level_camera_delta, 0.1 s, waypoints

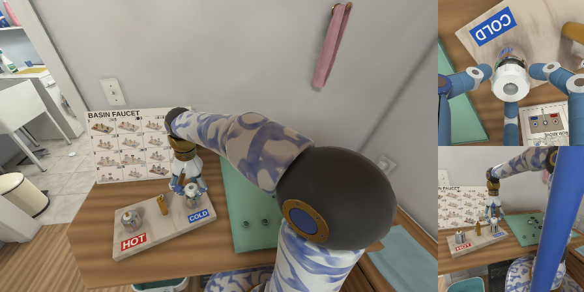R -93 458 347, 0 100 -1, -82 0 57, 49, tips 0 -33 147, 28 15 147, -28 16 147. Base. Camera 570, 0 62 78, 100 0 0

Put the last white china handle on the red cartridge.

R500500500500500500503t500499500i502502500m498501500 B500500500
